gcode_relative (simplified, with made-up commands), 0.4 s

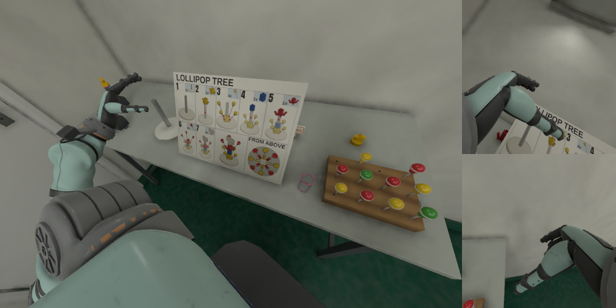R 641 -277 304, 17 49 -85, 95 -32 0, 61, tips 13 -11 103, 13 89 104, 5 37 63. L 259 485 299, 88 -48 0, -44 -80 -41, 81, tips 13 10 103, 18 -89 104, 3 -89 105. Base. Head 42 44. Camera 163 55 482, 37 48 -79, 65 -74 -14

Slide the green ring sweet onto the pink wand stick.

T1 G91 G1 X0.0 Y0.1 Z0.1 A0.0 B0.0 C0.0 S60.6
T2 G91 G1 X0.0 Y0.1 Z-0.1
M100 (base) 1.8 -5.1 4.1
